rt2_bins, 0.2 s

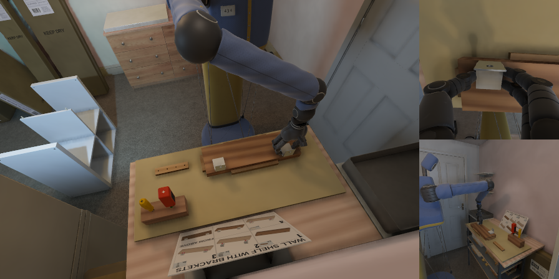R 702 90 77, 0 0 -100, -3 -100 0, 49, tips 0 -36 176, 15 36 178, -15 35 178. Camera 1126 -333 914, -57 7 -82, 22 97 -7

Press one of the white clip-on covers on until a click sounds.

0 128 128 128 128 128 128 199 128 129 127 128 126 128 128 127 128
